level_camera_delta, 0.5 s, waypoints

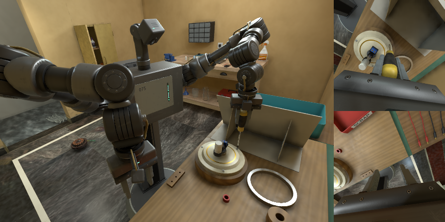R -104 386 288, 0 100 0, -83 0 -56, 56. L 299 399 594, 0 100 0, 96 0 -26, 29. Base. Camera 634, -3 48 88, 100 7 0

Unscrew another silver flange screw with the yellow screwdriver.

R500500500500500500500 L500500503500641500471 B500500500
